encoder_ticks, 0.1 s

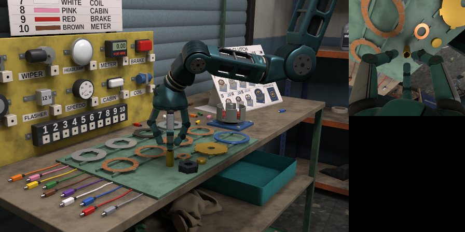R joints -49 10 92 -27 -71 -137, 385 276 78, 0 0 -100, -99 -12 0, 30, tips 0 -31 152, 17 10 153, -17 10 153. Torso joints 837. Base. Camera -205 1055 414, 57 -78 -26, -80 -60 1
1492,2158,3093,1741,1236,494,30,0,-31,152,17,10,153,-17,10,153,837,0,0,2048

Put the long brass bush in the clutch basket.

1493,2157,3085,1739,1243,498,32,0,-29,152,20,11,153,-20,11,153,837,0,0,2048
